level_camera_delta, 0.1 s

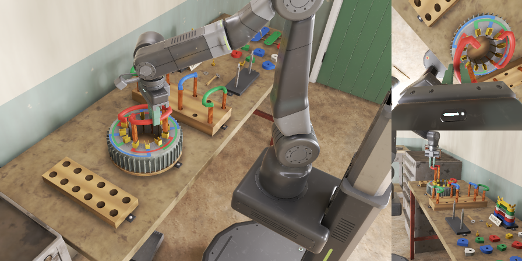R -88 676 787, 1 100 -2, -46 2 89, 15. Base. Camera 891, 3 67 74, 100 -5 0

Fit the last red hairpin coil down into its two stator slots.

R500504501500500501485 B500500500
